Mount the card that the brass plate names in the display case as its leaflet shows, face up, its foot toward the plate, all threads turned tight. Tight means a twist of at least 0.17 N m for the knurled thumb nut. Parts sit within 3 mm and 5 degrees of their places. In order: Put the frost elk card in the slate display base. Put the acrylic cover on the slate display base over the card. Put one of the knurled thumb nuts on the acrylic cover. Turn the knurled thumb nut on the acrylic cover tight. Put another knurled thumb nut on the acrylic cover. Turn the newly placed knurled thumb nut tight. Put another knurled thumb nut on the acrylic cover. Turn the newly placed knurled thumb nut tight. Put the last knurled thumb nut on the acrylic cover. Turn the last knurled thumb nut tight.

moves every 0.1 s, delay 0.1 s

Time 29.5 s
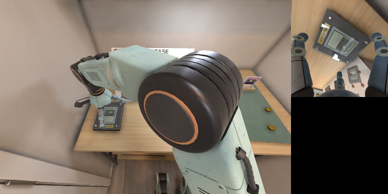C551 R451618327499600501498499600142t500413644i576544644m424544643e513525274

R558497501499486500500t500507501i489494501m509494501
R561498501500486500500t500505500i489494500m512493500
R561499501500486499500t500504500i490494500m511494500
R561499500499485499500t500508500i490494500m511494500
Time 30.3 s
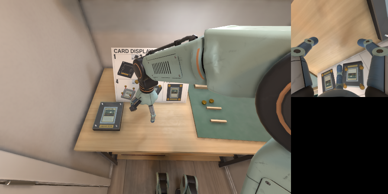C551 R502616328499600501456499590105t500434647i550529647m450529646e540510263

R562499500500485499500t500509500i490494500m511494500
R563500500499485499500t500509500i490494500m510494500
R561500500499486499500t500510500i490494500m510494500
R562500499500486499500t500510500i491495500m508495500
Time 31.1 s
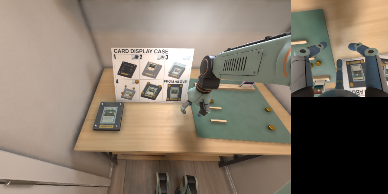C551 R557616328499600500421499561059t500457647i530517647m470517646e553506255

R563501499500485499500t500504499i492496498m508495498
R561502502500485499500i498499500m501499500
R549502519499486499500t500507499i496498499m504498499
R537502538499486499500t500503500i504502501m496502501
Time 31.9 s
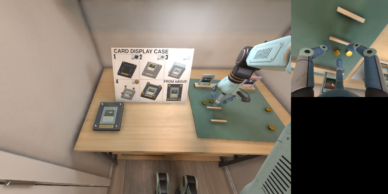C551 R595619346499600499402499522049t500467647i528516646m472516646e566518275

R499510509
hold
hold
R500500500500500500500
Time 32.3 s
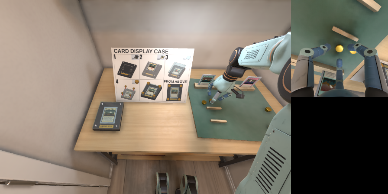C551 R595623352500600500401500515050t500467647i528516646m472516646e567521280

hold
R500501500t500501500
R500507501t500505499i496497499m505497499
R500513502t500503500i498499500m502499500
R500516502t500504499i495498499m505498499
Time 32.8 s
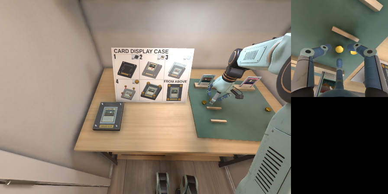C551 R595625352500600500401500515045t500469646i527515646m474515646e567522280

R500514500t500499500i501501500m499500500
R500508500t500499500i500500501m499500500
R500503500t500499501
hold
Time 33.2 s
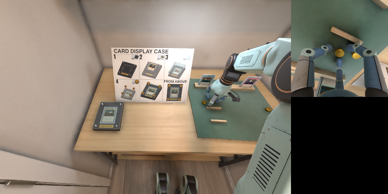C551 R595630352500600500401500515044t500470646i526515646m474514646e568524283

hold
Rt500506500i494497500m504498501
Rt500513500i489494500m509495501
Rt500513499i489493499m510495500
Rt500512500i490494500m511494500
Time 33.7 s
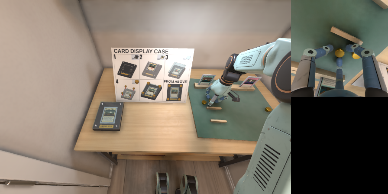C551 R595630352500600500401500515035t500475647i521513647m477513647e568524283

Rt500503500i495497500m505497500
Rt500502499i498498499m501499499
Rt500506496i493495495m506497496
Rt500510495i488493493m511494494
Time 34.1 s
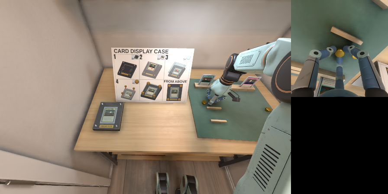C551 R595630352500600500401500515022t500482648i516510648m483510648e568524283

R500499500t500511495i486491492m513493493
R500491500
R499482500500499500500i487491493m512493494
R491472497500491500500
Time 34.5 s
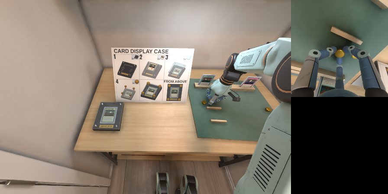C551 R595629352500600500401500515020t500483647i515509647m484509646e568523282

R480467494500481500500
R463476489500474500500
R449492485500472500500
R443498483500471501500
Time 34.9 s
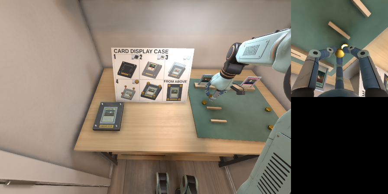C551 R586617349500600500400500490020t500483647i515509647m484509646e562517275

R443498483499471501500
R443499483499471501500
R442499483500470501500
R442499483500471501500
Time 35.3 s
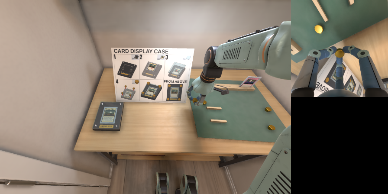C551 R560617342500600500415500448020t500483647i515509647m484509646e554511267

R443499483499471501500
R443500483500471501500
R443500483500471501500
R443500483499471501500
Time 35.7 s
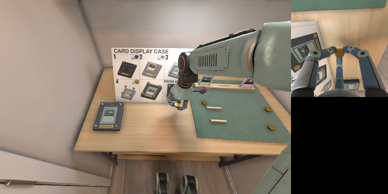C551 R535616334501600501446501416019t500483647i515509647m484509646e549508261

R442500483499471501500
R442501483500471501500
R442501483500470501500
R442501484500471502500
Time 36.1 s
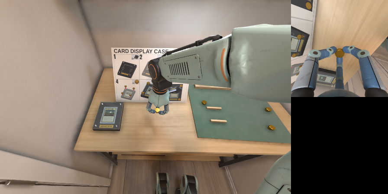C551 R509616326501600501488501401019t500483647i515509647m484509646e543508260

R442501484499471502500
R442501483499471501500
R441503483500471501500
R445506484500472501500
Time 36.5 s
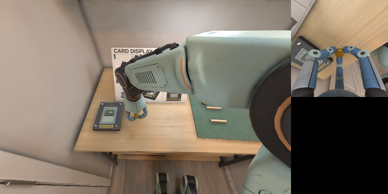C551 R484617318500600500533500406019t500483647i515509647m484509646e534511262

R452509486500474501500
R466512491500481501500
R482513496500489501500
R493508499500495501500
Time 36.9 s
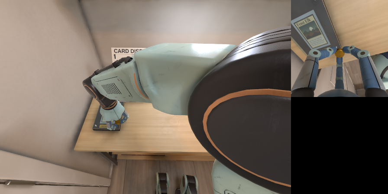C551 R464620312500600501565501424019t500483647i515509647m484509646e523515265

hold
R500500500
Ri488490493m511494495
hold
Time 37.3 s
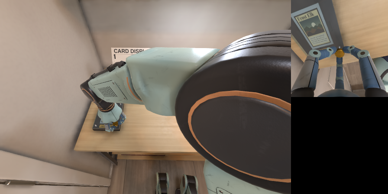C551 R462622311499600501569501427019t500483647i515509647m484509646e522516266

R499502501499500500500
R499504501499499500500
R499505501
R500505500
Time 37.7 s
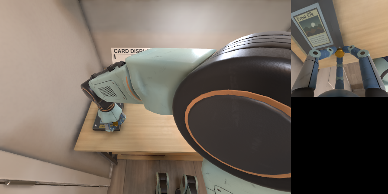C551 R461623312499600500569500428020t500483647i516509647m485509646e521516267

R500503500
Rm510492494
R500500500
hold
Ri487492493
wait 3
R500500500500502500500
R500500500500507499500
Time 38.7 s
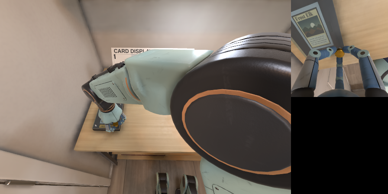C551 R461624312499600500569500428019t500483647i516509647m484509646e521517267

R500500500500526499500
R500500500500545500500
R500500500500553500500
R499500500500554499500
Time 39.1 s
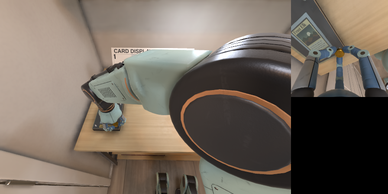C551 R462624312500600500537500407019t500483647i516509647m484509646e521517267

R499500500500555499500
R500500500501556500500
R500500500501556500500
R499500500501555500500
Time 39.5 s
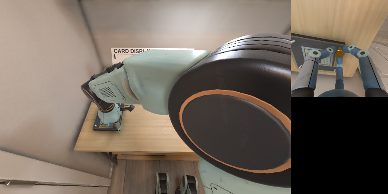C551 R462624312500600500456500410019t500483647i516508647m485509646e521517267

R499500500500555500500t501511495m509492495
R499500500500555500500
R500500501501555500500
R500500500501556500500
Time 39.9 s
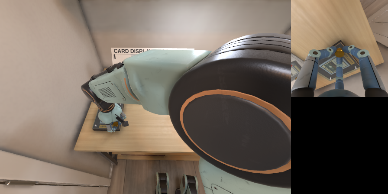C551 R461624312500600500404500472019t500482647i516508647m484509646e520517267

R499500500501555501500
R499500501501555500500
R500500501500555500500
R500501501500555500500
